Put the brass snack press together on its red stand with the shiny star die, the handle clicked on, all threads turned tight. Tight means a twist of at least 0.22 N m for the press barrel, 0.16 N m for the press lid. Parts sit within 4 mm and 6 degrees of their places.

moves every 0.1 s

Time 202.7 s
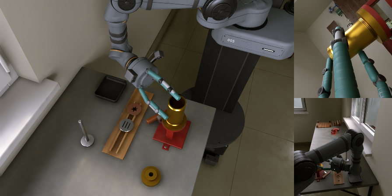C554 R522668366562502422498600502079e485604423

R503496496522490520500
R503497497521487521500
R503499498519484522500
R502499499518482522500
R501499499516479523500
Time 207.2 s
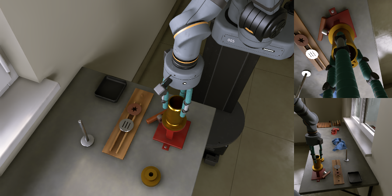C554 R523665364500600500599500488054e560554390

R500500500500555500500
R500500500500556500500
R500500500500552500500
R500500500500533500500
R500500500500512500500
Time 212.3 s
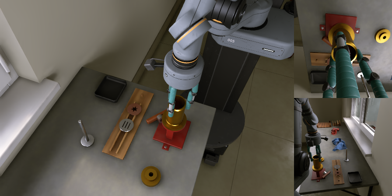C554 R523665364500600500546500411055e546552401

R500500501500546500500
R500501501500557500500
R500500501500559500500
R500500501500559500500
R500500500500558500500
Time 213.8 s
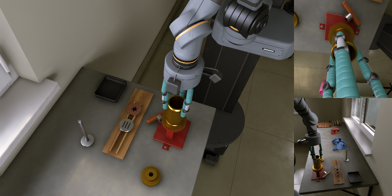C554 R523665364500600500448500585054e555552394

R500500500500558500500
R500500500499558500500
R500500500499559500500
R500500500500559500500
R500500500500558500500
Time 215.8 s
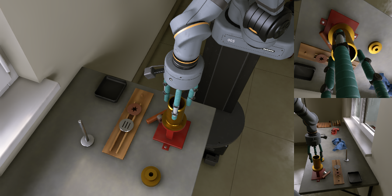C554 R523665364500600500579500438065e561555390

R500500500500442500500
R500500500500440500500
R500500500500440500500
R500500500500441500500
R500500500500441500500
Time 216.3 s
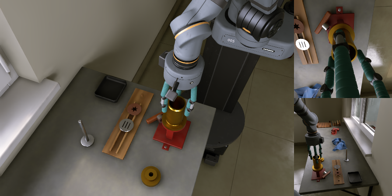C554 R523665364499600500591500542065e560553391

R500500500500440499500
R500500500500440499500
R500500500499441500500
R500500500499441500500
R500500500500444500500
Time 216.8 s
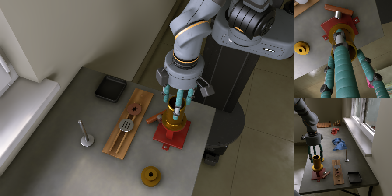C554 R523665364500600500514500599065e557552393

R500500500500464500500
R500500500
hold
hold
R500501500500500500479
hold
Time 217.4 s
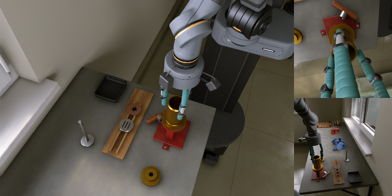C554 R523666364500600500482500598065e556552393

R500501500
R500500500500504500500
R500500500500521499500
R500500500500540499500
R500500500500550500500
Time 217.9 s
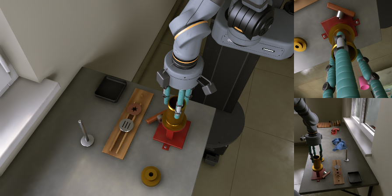C554 R523666364500600500512500599054e557552393

R500500500500551500500
R500500500500551500500
R500500500500551499500
R500500500500551499500
R500500500500551499500
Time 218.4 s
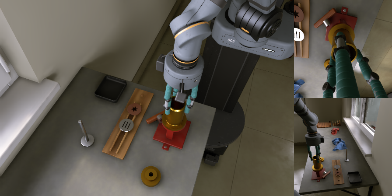C554 R523666364500600500588500548054e559553391

R500500500500551499500
R500500500500548500500
R500500500500538500500
R500500500500526500500
R500500500500521500500
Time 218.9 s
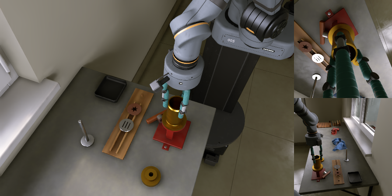C554 R523666364500600500597500477054e561554390

R500500500500522500500
R500500500500524500500
R500500500500524500500
R500500500500515500500
hold
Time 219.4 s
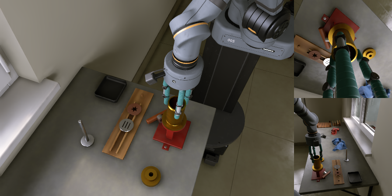C554 R523666364500600500585500447055e561555390

hold
R500500500500502500510
R500500500500502500509
hold
hold
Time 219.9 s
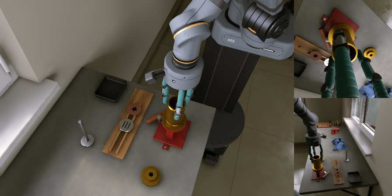C554 R523666364500600500584500446064e561555390

R500498500
R500488500
R500476500500499500500
R496466500500493500500
R489465498500486501500
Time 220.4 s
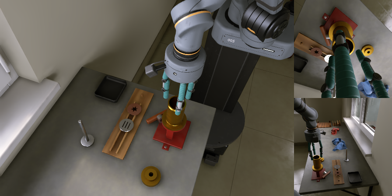C554 R522657364500600500586500449064e564552393

R470479495499478501500
R451495492499471501500
R441506491500468501500
R440511491500468502500
R442512491499468503500
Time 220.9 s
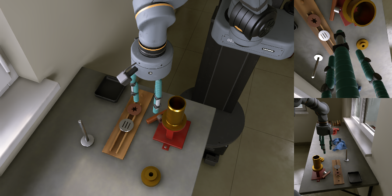C554 R498653360498600499600502497064e546557390

R442512491499468503500
R440512491499467504500
R440513491499467504500
R441513491499468504500
R442512491499469504500
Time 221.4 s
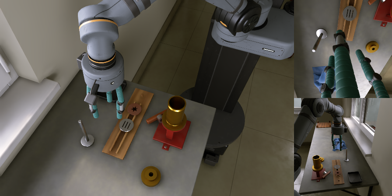C554 R467660356495600497584506554064e521572388

R447511492499471503500
R455511493500475503500
R470514495500482503500
R485516496499489502500
R495511497499494502500
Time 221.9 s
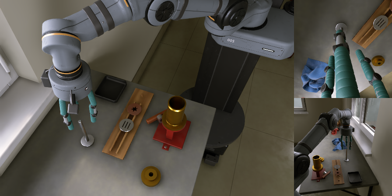C554 R448667353493600495556508582063e504591387

hold
hold
hold
R499508500500499500464
R498516501500498500500
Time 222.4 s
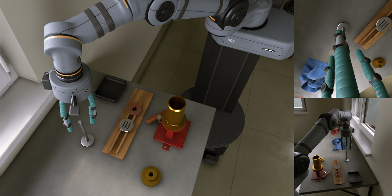C554 R448669353492600495554509584063e504591387

R498519501500498500500
R498516500500498500500
R499509500
R499503500
hold
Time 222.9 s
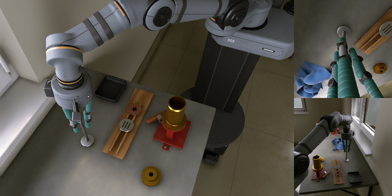C554 R447675354492600495552509585028e503594387

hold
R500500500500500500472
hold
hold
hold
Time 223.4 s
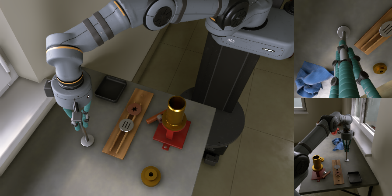C554 R447675354492600495552509585015e503594387

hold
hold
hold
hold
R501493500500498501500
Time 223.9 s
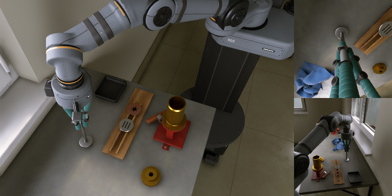C554 R447675354492600495552508585011e503594387

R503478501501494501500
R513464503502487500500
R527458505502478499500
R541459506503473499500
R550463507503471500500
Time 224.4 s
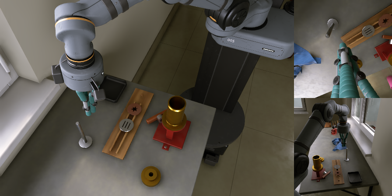C554 R460656356493600495519506598002e512577390

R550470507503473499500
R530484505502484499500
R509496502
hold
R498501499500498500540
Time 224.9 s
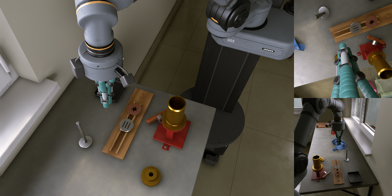C554 R470650357494600496500504600002e522566393

R491504498500487502540
R481510497501473502540
R468518496503460502540
R462522495503452502500
R464522495502451502500
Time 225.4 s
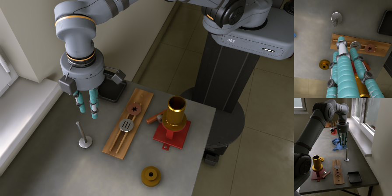C554 R456658355494600496440500580037e512576391

R468520496502455503500
R478519497501466503500
R489518497501477502500
R496510498500488501500
R499503499500496501500
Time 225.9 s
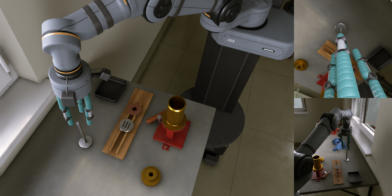C554 R449666354493600495411496545047e503590390

hold
hold
R499511499
R498523498
R498526498
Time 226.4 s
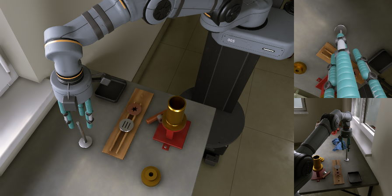C554 R448672354493600495411496545047e502591389

R498521499
R499512500
hold
hold
hold
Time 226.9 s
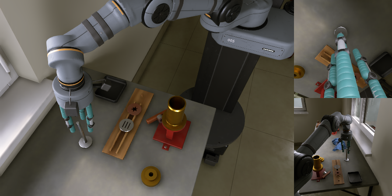C554 R448677354493600495411496545047e502594389

R500500500500500500460
R500500500500500500460
R500500500500500500460
R500500500500500500460
hold
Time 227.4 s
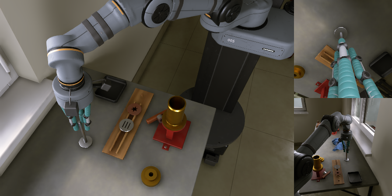C554 R448677354493600495411496545020e502593389

hold
hold
hold
hold
hold
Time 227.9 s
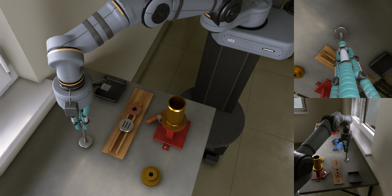C554 R448677354493600495411496545011e502594389

R500497500
R502485500
R507470502
R521460504500500499500
R535456506501499499500
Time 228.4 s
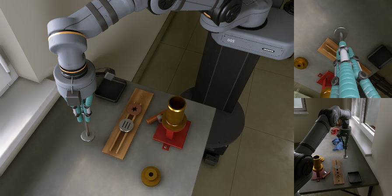C554 R451666354493600495411496545011e505585391

R546460507501499498500
R552465507502500498500
R553468508502500498500
R553468508502499498500
R553468508502499497500
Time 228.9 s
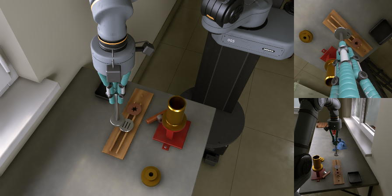C554 R480645358495600497410497543011e526561397

R554468508
R553468508501500497500
R553468508502499497500
R553468507
R552471507502499498500
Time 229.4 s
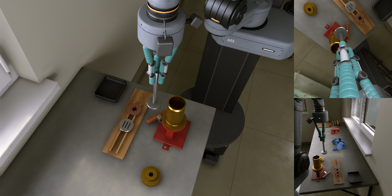C554 R508628362498600498409498542011e547550407

R549479507
R541490506501500498500
R524505503501500498500
R510515501
R502513500
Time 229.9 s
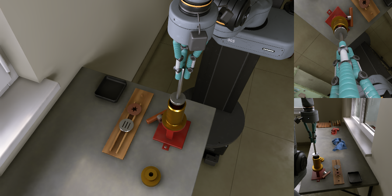C554 R523628364500600500409500542011e557547412

hold
hold
R500499500
R500500500
R500504500
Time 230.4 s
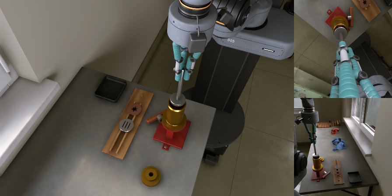C554 R523629364500600500409500542011e557547412

R500508501
R500509501
R500508500
R500505500
hold
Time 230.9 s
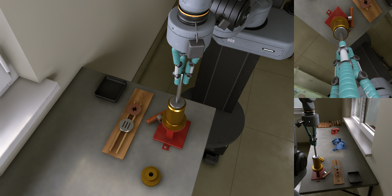C554 R523633364500600500409500542011e556548412

hold
hold
R500513500
R500526500
R500533500
R500533500
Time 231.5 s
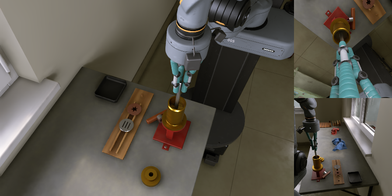C554 R523644364500600500409500542011e555548409

R501532501
R500529501
R500522500
R500515500
R500508501
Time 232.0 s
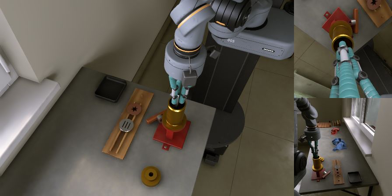C554 R523657364500600500409500542011e552550404

hold
R500499500
hold
R500500500500500500540
R500500500500500500540
R500499500500500500540
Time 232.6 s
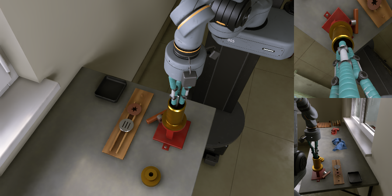C554 R523657364500600500409500542014e551550404

R500499500500500500540
R500500500500500500540
hold
hold
hold
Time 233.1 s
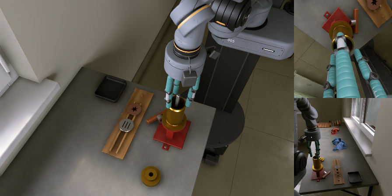C554 R523657364500600500409500542057e552550404

hold
hold
R500498500
R500488500
R500476500e503497512
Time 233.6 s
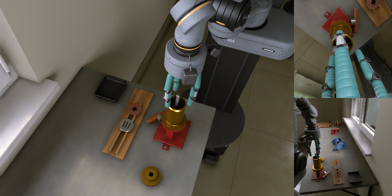C554 R523654364500600499409500542061e552549405

R500465500
R499463498500498500500
R494482485501487499500
R487506470501475499500
R482527460501469500500
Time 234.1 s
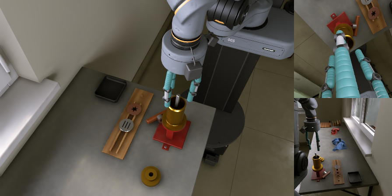C554 R519645356500600500402500519061e550550404

R481536458500468500500
R483539459499468500500
R482539459498468501500
R481540458498468501500
R481540458498468500500
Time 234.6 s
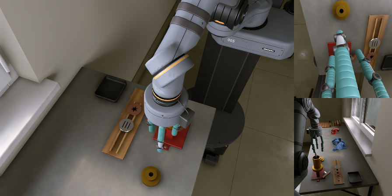C554 R510664336500600501406501466061e538564381

R483543461499468500500
R485545467499469501500
R489546475498472501500
R493543484498476501500
R496534492498482501500
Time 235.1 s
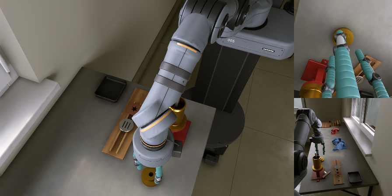C554 R503687321501600501436501423061e530586365

R499524497498488501500
R499512499499494501500
R500504500
hold
hold
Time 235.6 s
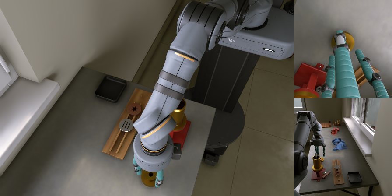C554 R503694320500600500445500416061e529590364

R500507501500500500489
R499513501
R499516501500499500500
R499513501
R499508501
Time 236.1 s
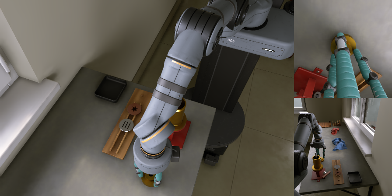C554 R503700321500600500446500416050e528593363

hold
R500500500
hold
R500500500500500500490
R500500500500500500474
hold
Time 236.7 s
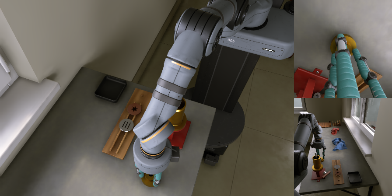C554 R503700321500600500446500416042e528593363

hold
hold
hold
hold
hold
